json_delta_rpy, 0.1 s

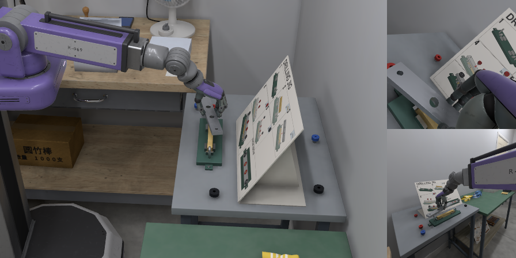R 644 -79 938, 0 1 -100, 98 18 0, 29, tips 15 25 121, 21 69 123, 4 68 123, -13 68 119, -28 67 108. Base. Camera 510 -1499 1844, 5 82 -57, 100 -5 1

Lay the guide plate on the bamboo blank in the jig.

{"arm": {"position": {"x": -0.3, "y": -8.4, "z": 0.6}, "rotation": {"roll": 0.0, "pitch": -0.2, "yaw": -2.9}, "grip": 0.15}}
